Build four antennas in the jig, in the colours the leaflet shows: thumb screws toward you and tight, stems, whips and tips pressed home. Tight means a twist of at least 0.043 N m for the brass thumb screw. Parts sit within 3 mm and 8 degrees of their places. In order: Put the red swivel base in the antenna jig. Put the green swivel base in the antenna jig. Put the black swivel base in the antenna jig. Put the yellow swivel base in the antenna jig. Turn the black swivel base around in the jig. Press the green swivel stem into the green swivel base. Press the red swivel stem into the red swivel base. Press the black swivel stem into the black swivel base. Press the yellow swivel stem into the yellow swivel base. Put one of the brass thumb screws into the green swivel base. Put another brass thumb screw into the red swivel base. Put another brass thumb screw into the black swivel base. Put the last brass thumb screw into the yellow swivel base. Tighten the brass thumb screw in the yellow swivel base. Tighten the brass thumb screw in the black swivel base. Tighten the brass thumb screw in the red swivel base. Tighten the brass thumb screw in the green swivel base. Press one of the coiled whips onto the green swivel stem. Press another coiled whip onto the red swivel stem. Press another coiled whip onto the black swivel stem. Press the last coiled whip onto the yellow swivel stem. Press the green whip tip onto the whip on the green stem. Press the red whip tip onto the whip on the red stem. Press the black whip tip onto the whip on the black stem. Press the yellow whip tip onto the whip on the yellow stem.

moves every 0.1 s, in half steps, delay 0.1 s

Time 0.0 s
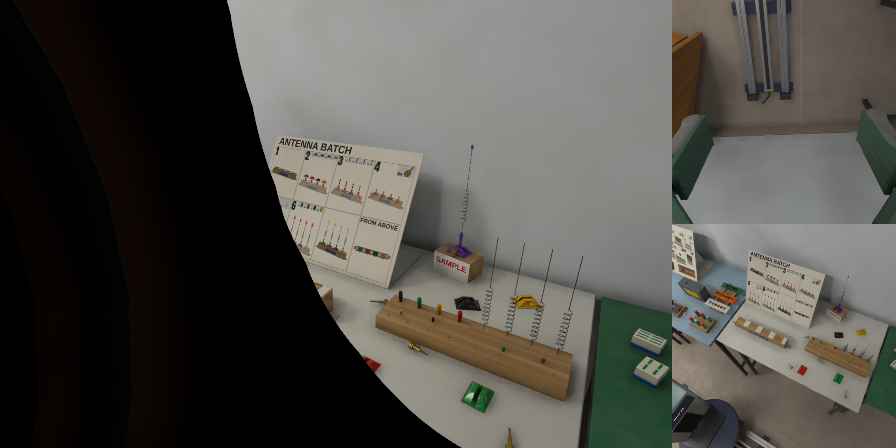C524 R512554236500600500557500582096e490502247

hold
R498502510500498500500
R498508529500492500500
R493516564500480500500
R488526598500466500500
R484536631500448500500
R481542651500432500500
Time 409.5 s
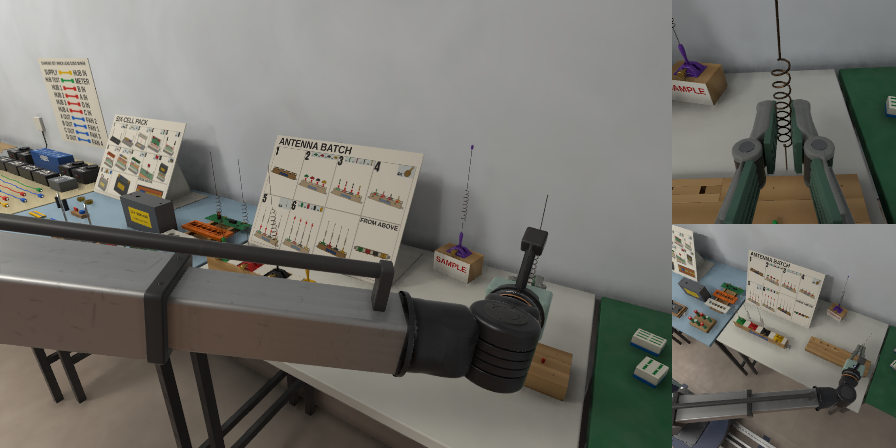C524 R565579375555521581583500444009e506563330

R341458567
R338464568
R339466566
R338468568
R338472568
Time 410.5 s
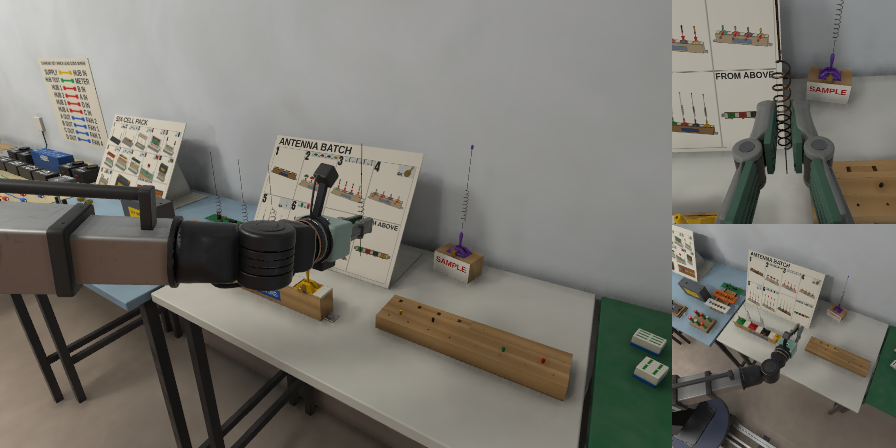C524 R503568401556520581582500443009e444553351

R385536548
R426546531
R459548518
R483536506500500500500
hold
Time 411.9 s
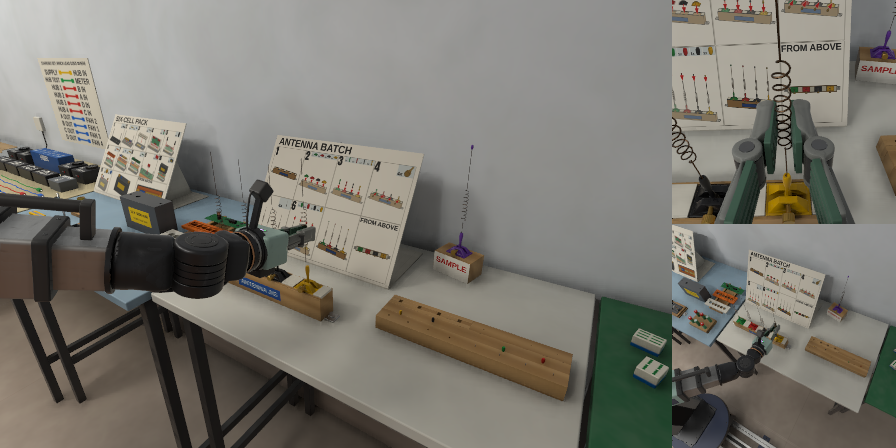C524 R484576409555519581583500444009e430560356

R500514500
R500516500
R500516500
R500518500
R500516500
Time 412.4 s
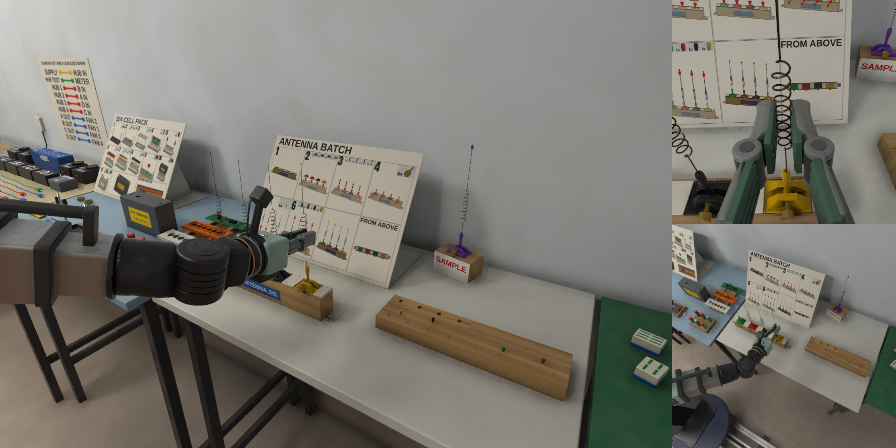C524 R484579409555518581583500444009e430562356

R502520501
R503524503
R503528503
R504502501499500502500
R503496503499500502500
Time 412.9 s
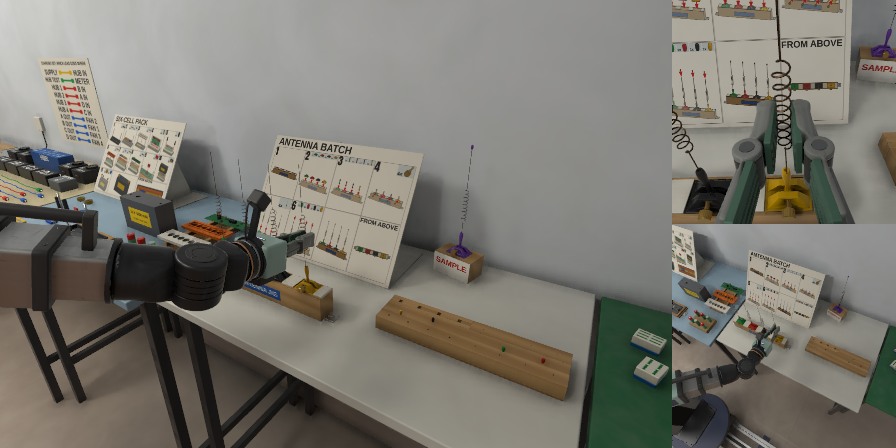C524 R484580408555517581583499444009e430564356

R498480499
hold
hold
hold
hold
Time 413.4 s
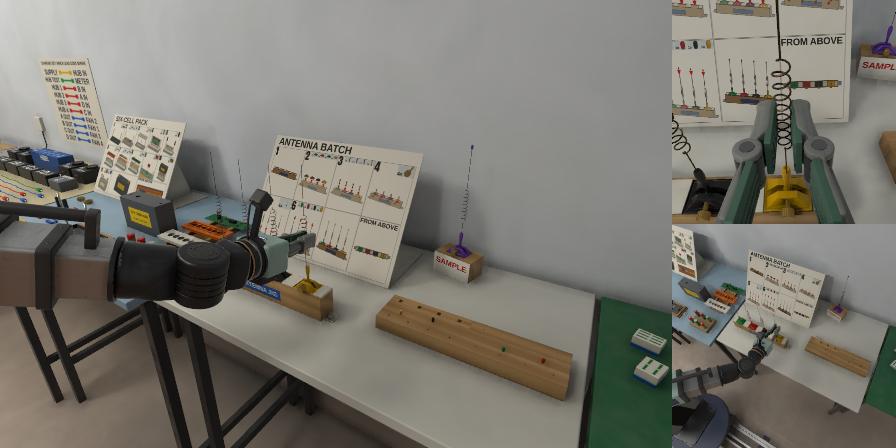C524 R484580409555518581583500444009e430563356

R499488502497500501500
R499478502
R499468502
R500472500497500501500
R500486500
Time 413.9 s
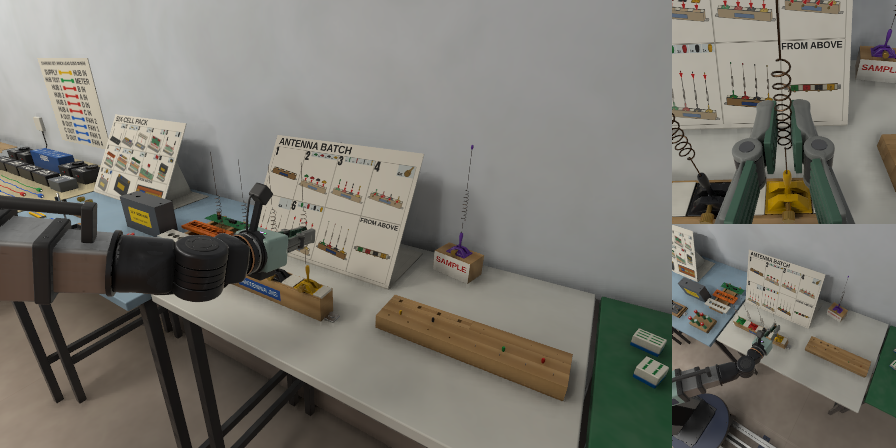C524 R484576409555519581583500444009e429559356

R500502500
R500510500
hold
hold
hold
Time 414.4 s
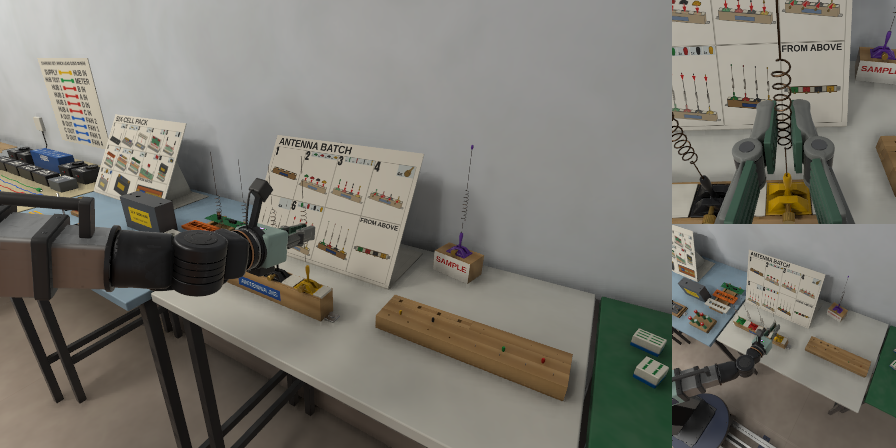C524 R484576409555520581583500444009e429559356

hold
hold
R502500501
hold
R503500499
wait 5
R499502502
R500506504504500500500
R500510504505500498500
R501514503505500498500
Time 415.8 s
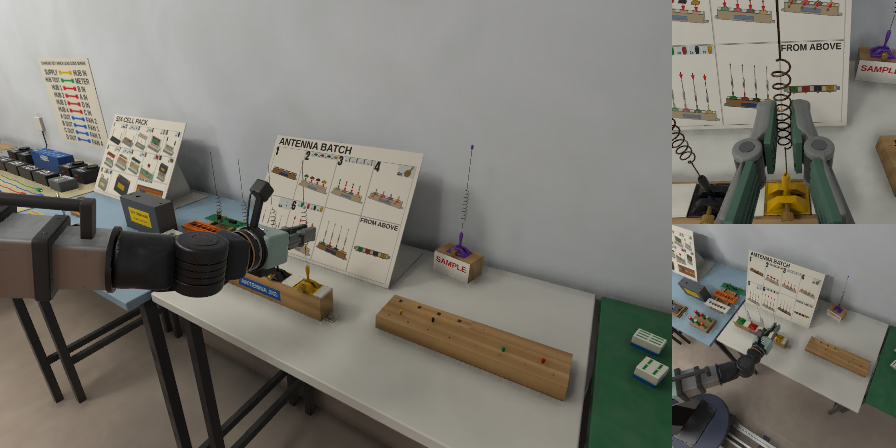C524 R484577409555519581583500444009e430560356

R499516502
R499516502
R500516500
R500516500
R500516500
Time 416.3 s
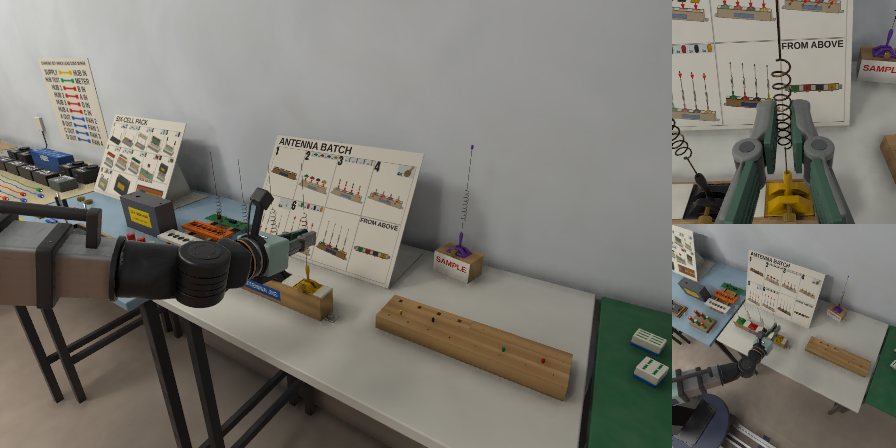C524 R484580410555517581583500444009e430563356

R500514500
R500514500
R500514500
R500516500
hold
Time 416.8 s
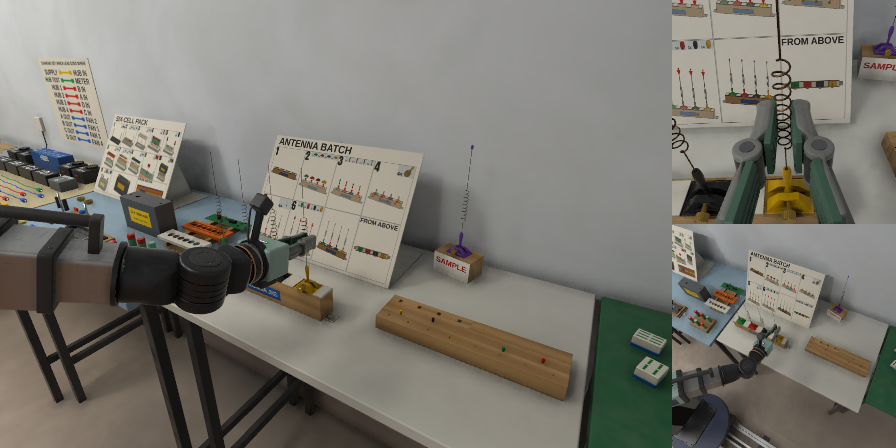C524 R484581409556516582583500444009e430565356

R502512501
R502508501
R502504501
R502500501
R502496501
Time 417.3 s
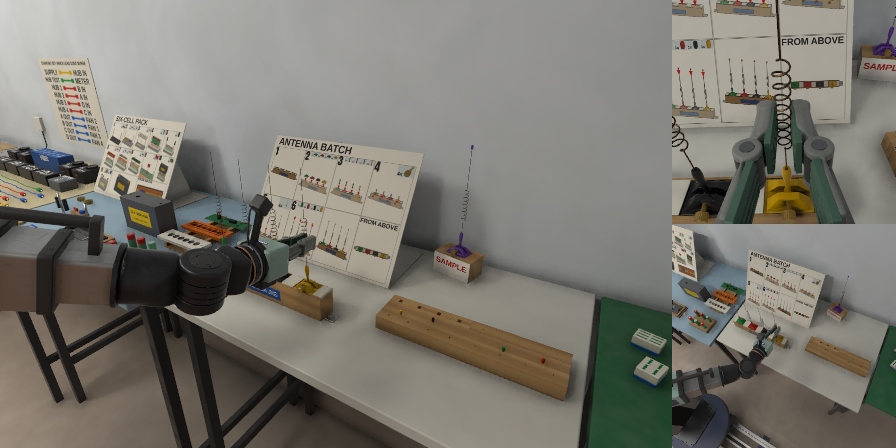C524 R484581409555516582583500444009e430565356

hold
hold
hold
hold
R500500500500500500517
hold
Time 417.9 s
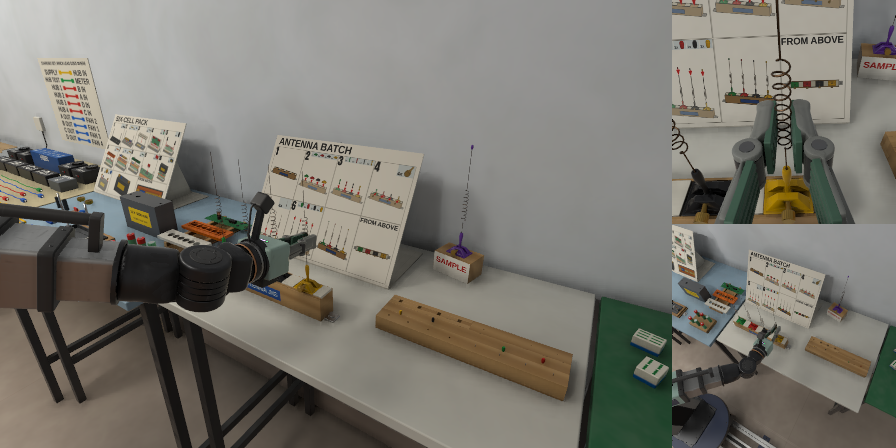C524 R485581409555517581583500444009e430564356

hold
hold
hold
hold
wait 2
R490500487
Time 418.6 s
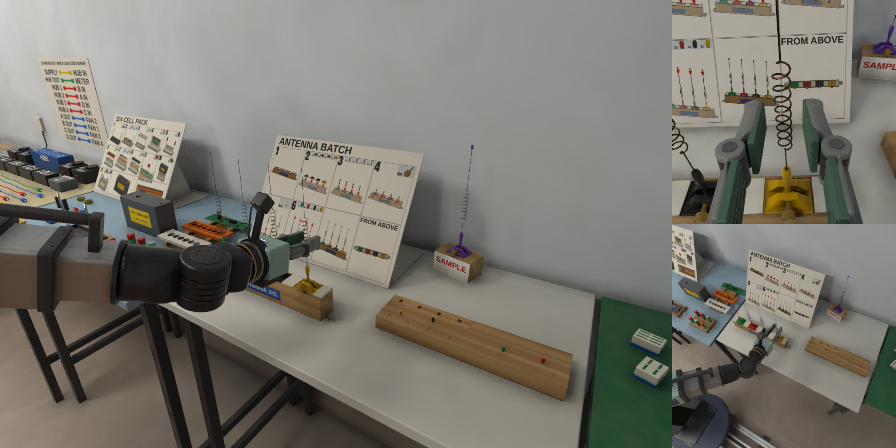C524 R485581409555517581583500444026e430564356

R481500471
R478500451497500503500
R489502435491500507500
R525506424480500514500
R568508419470500521500
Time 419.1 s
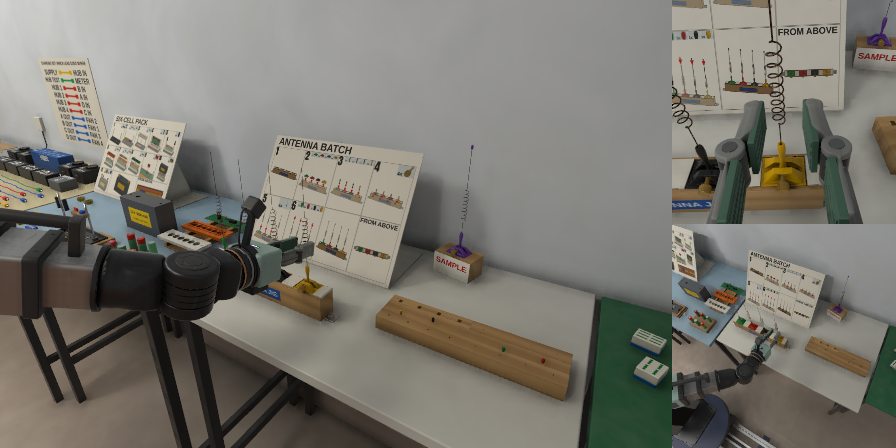C524 R482581401555522581583500444026e428562349

R612512421459500527500
R642514427448500534500
R660514436439500541500
R668514439433502545500
R671514442430502548500
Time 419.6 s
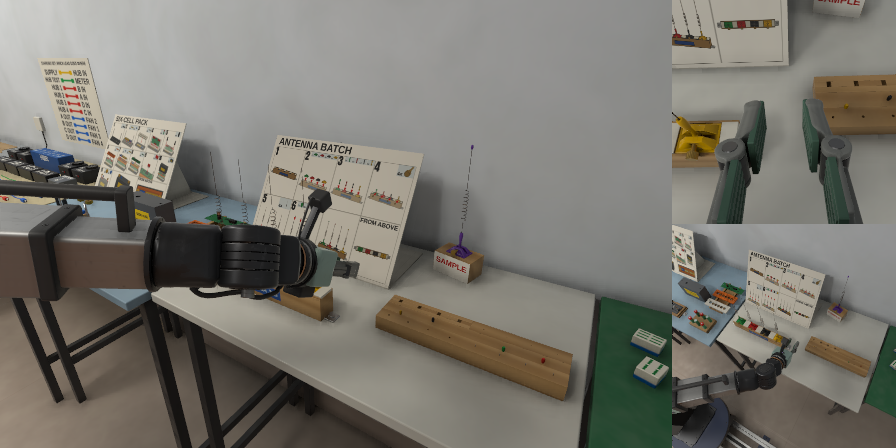C524 R508584388545558568584500445026e458548345

R672514444427504549500
R670516448425502548500
R671518451426502546500
R669524452431502544500
R666532455437502542500
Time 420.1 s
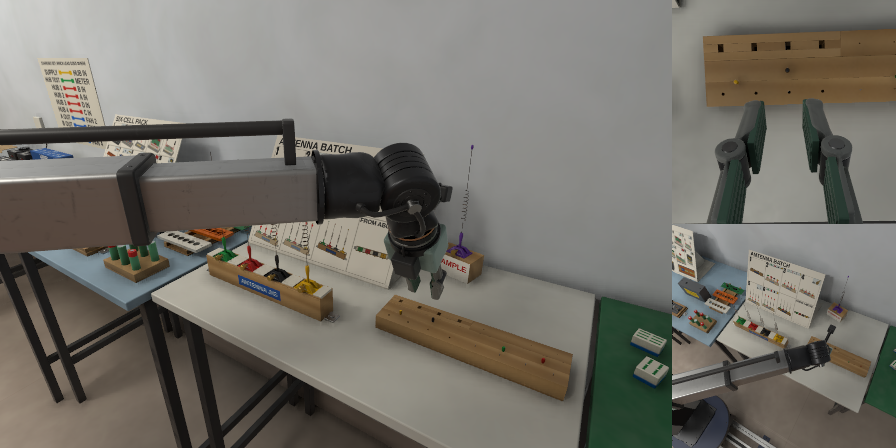C524 R540587378521593531583500444026e504534356

R653548459444500538500
R634562464454500531500
R596566475465500523500
R557560486477500515500
R526540493
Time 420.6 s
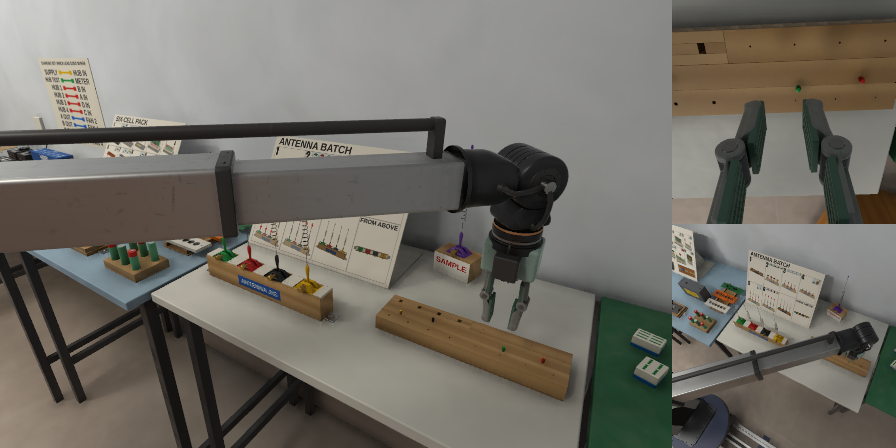C524 R564596371502600504583501444026e536538364

R510524497
hold
hold
hold
hold
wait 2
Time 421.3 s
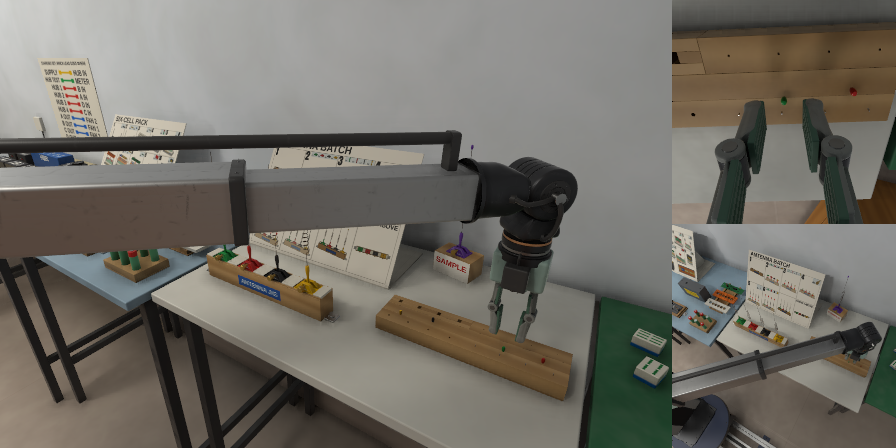C524 R566600371500600500583500444026e541543366

hold
R499512502500500500490
R499522502
R499532502
R500536500
R500534500
R500530500
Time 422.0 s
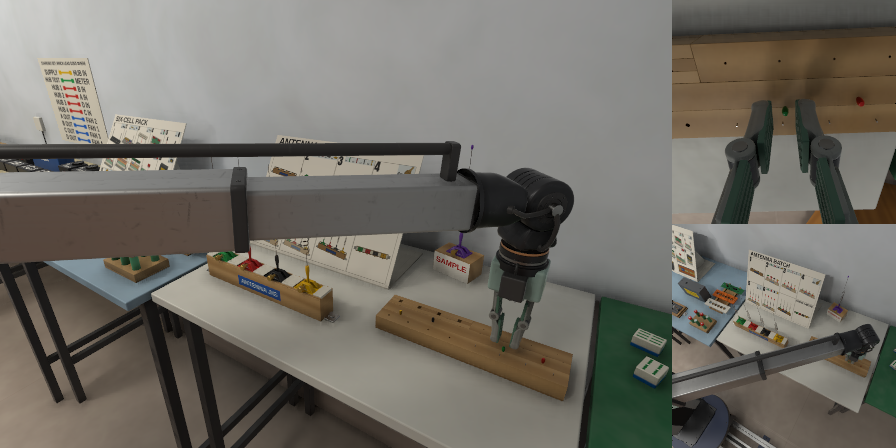C524 R565605371500600500583500444016e541546366

R500522500
hold
hold
hold
R500500500500500500484
hold
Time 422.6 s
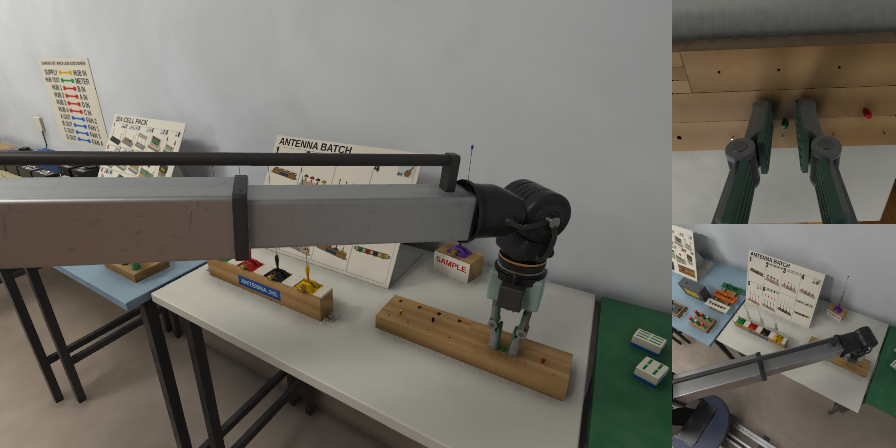C524 R566608371500600500583500444016e541550366

hold
hold
hold
hold
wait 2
R500482500
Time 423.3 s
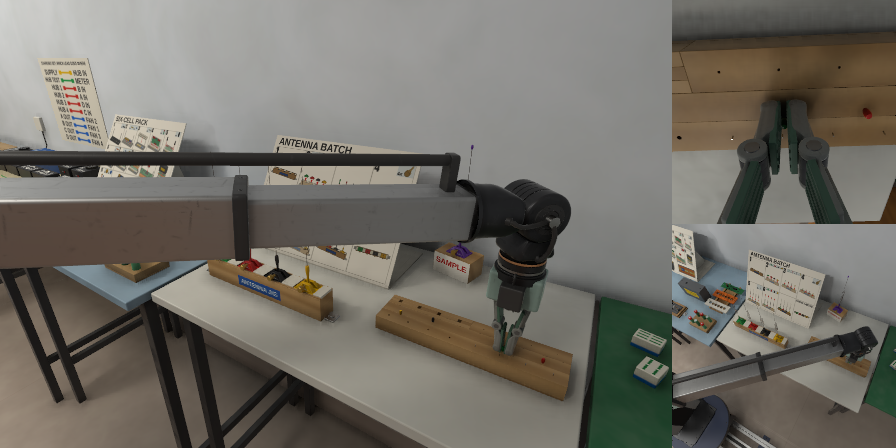C524 R566608371500600500583500444004e541550366

R499462502
R493430512500498500500
R483406528
R465394557500496500500
R444392583500496500500
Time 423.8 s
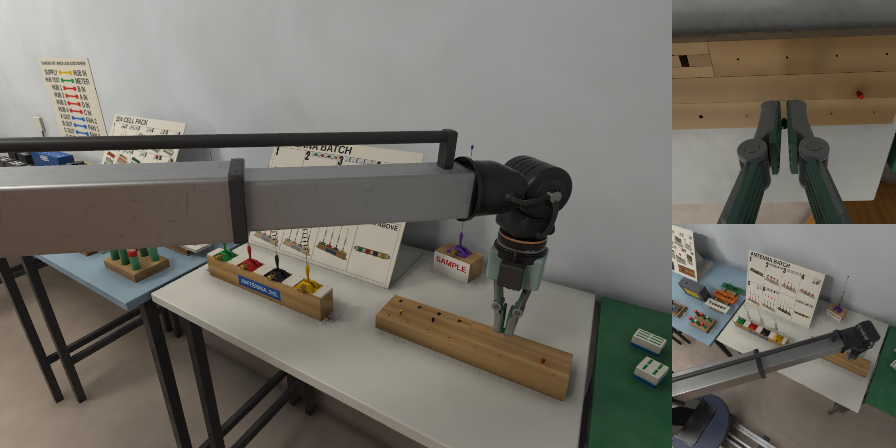C524 R564596374500600500583500444004e539538369

R425404606500494500500
R408414616500494500500
R392422617500492500500
R382426611500492500500
R374428603500492500500
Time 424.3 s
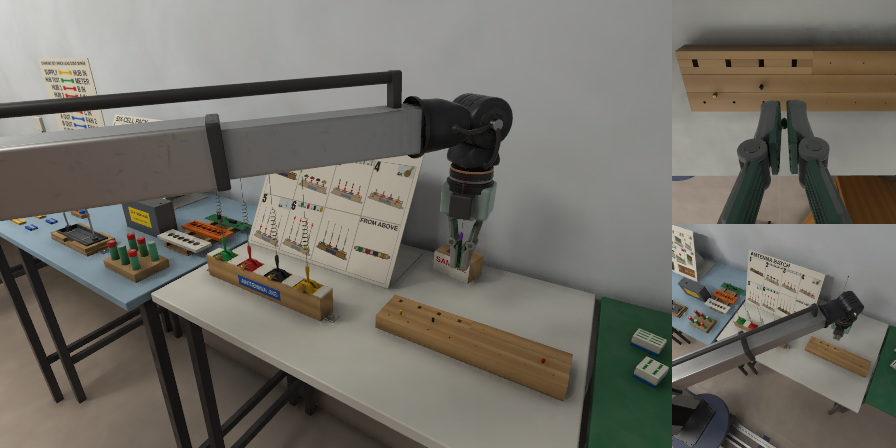C524 R548580393500600500585500448004e527526384

R370428597499492502500
R368428592499492502500
R365428589499492502500
R362428586500490500500
R360428583502490501500
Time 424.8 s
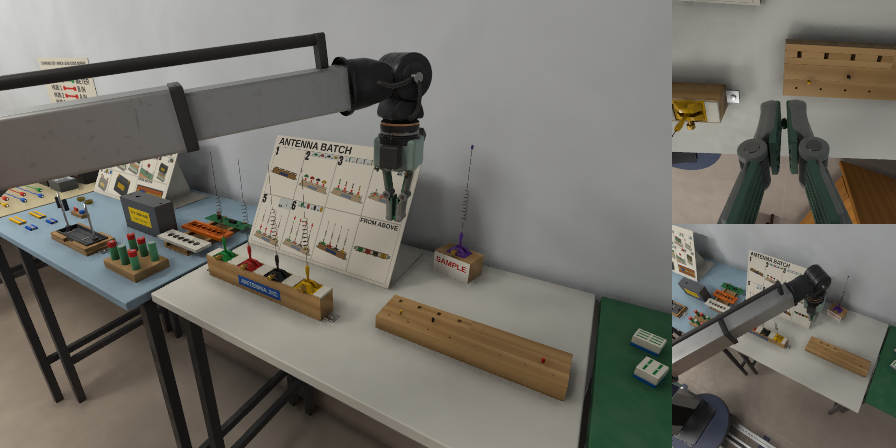C524 R521565413500600499588499453004e498511404

R359428580502490501500
R358428578502492501500
R356428577499492502500
R355428575499492502500
R354428572499490502500
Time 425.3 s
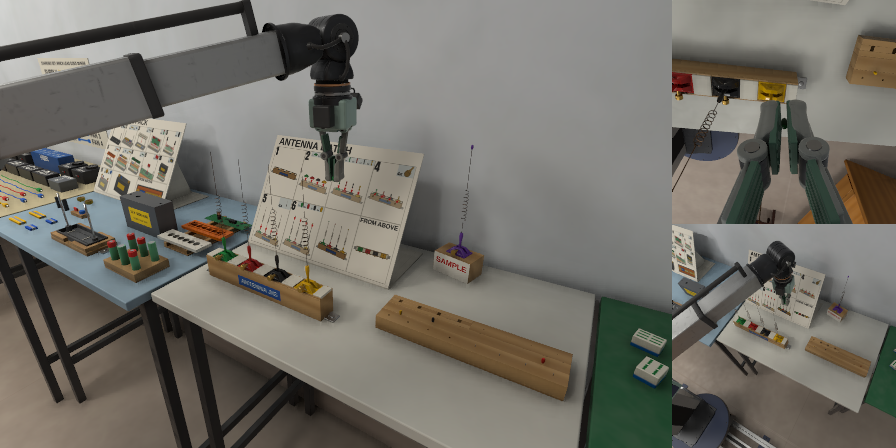C524 R496552427501600500591499458004e477501414

R352428567
R349428562500492500500
R345430556500492500500
R343432546502492501500
R341438535501492503500
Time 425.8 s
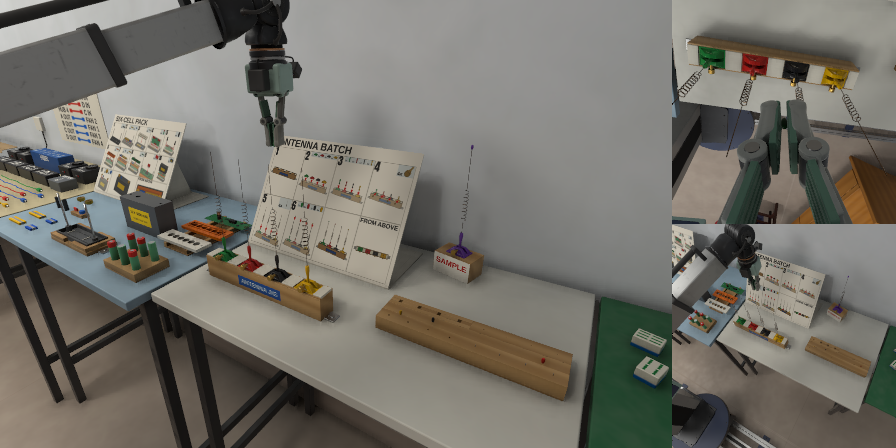C524 R467538440501600499593499463004e451489424

R348456522
R361482515499496502500
R394516508500496500500
R428542504
R461554502
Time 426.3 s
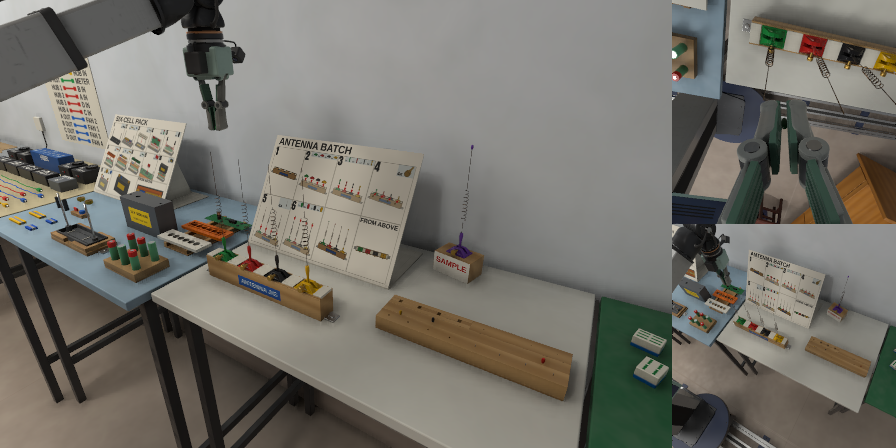C524 R439534444501600500594499467004e423485427

R480552501
R493536502
hold
hold
hold
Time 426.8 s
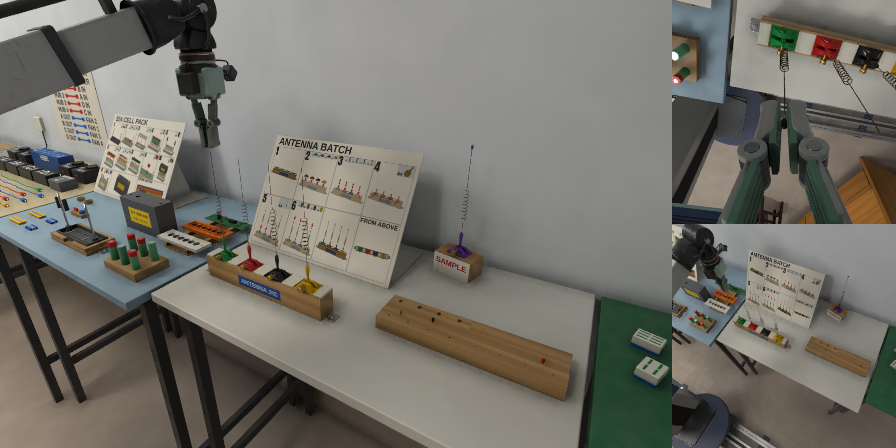C524 R437541444500600500594500467004e420491427

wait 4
R498502499498500495500
R498506499493500484500
R498508499493500480500
R498508499494500483500
R500508500
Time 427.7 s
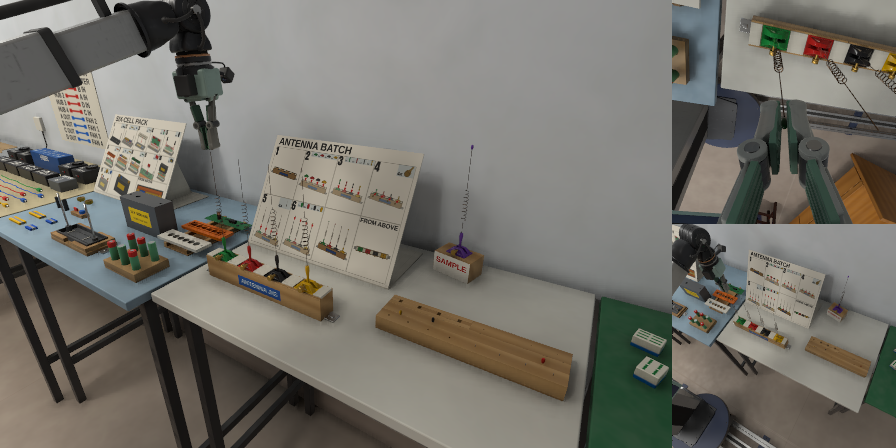C524 R437542444507600497594492467004e418492427

R500508500
R500508500
R500508500
R500508500
R500510500
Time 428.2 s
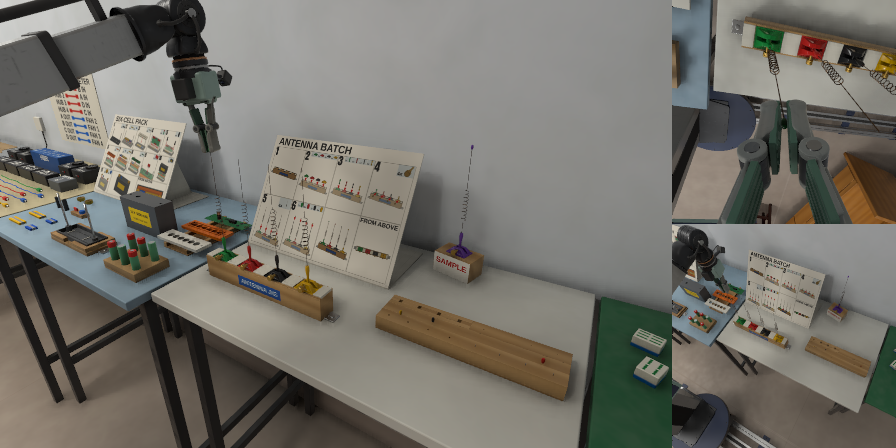C524 R437543444510599496594489467004e415494428

hold
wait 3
R502506501
R502508501
hold
hold
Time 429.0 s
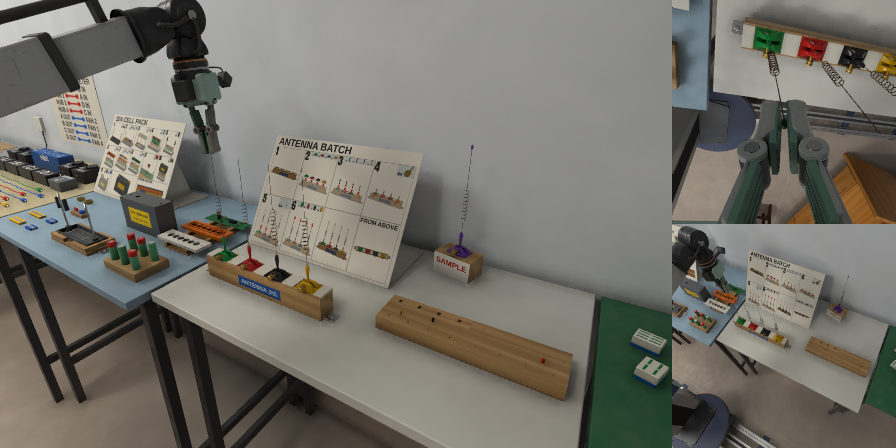C524 R437544444510599496594489467004e415494428

hold
hold
hold
R500504500500500500513
hold
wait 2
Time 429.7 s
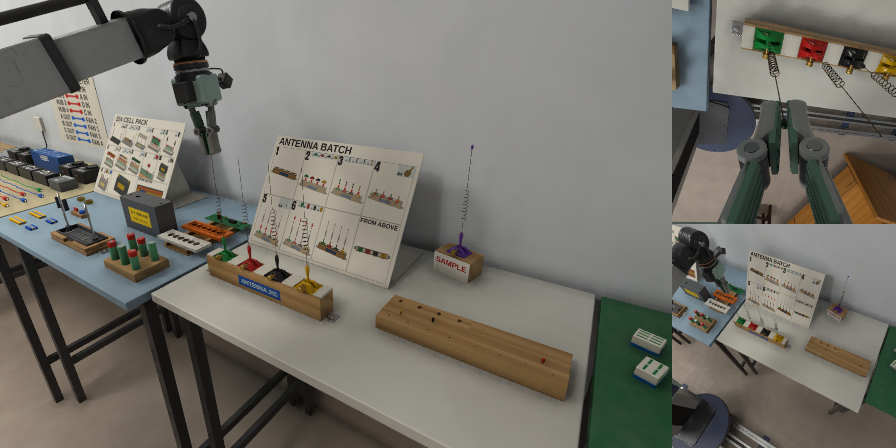C524 R437544444510599496594489467009e415495428

hold
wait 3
R498482499
R497462501500500500505
R501430498
R507406494500502500500
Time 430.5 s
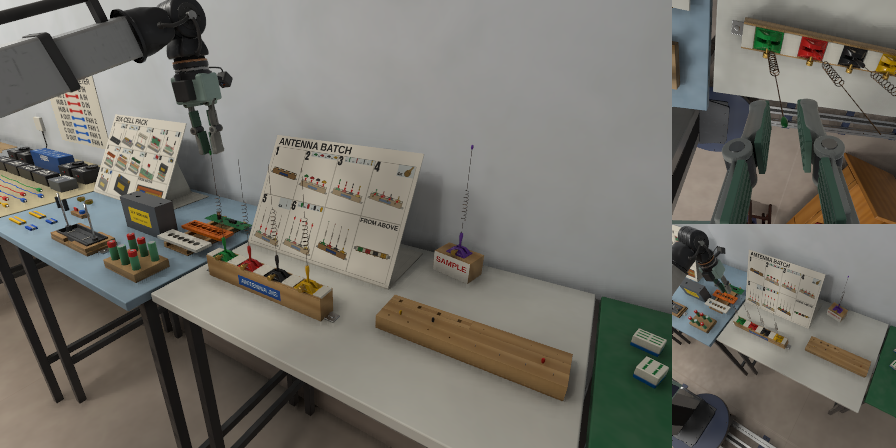C524 R436542444510599496594489467019e415491428

R531396480
R557400464501504503500
R593428444501504503500
R620458429501506503500
R636492420501506503500
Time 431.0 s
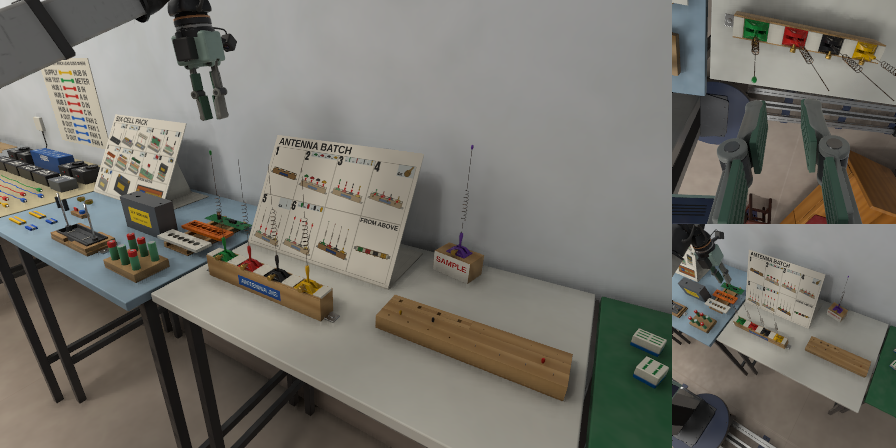C524 R443525440510599497593490466024e422478425

R644516417501506503500
R647534415501506503500
R645548415499506502500
R644558417500508500500
R641564420502508501500
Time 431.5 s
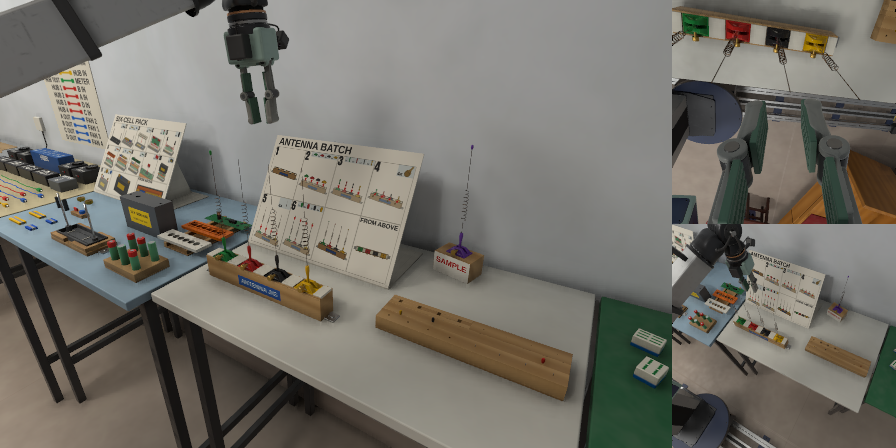C524 R470527424507600497592492462024e447479412

R638568421502508501500
R638570421501508503500
R637574423501508503500
R636576422501508503500
R636580422502508501500
